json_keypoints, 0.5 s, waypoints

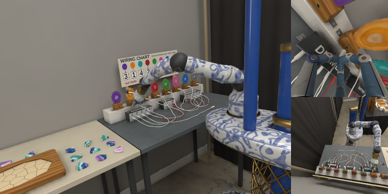R 717 261 928, 71 -7 -70, 27 -90 35, 0, tips 0 -8 134, 5 3 131, -7 7 135. Base. Camera -491 943 1347, 81 -52 -26, -56 -82 -11
{"arm": {"points": [631.7, 268.6, 1012.4, 714.0, 269.8, 924.5, 719.4, 251.8, 931.7], "thumb": [0.0, -8.3, 133.7], "index": [5.1, 3.2, 131.1], "middle": [-6.8, 7.1, 134.6]}, "base": [0.0, 0.0, 0.000]}

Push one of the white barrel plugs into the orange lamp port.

{"arm": {"points": [642.1, 267.9, 1012.0, 723.1, 274.0, 922.3, 731.4, 246.5, 933.2], "thumb": [0.0, 9.6, 118.7], "index": [-12.9, -7.8, 113.0], "middle": [15.2, -8.9, 110.6]}, "base": [0.1, 0.0, 0.000]}
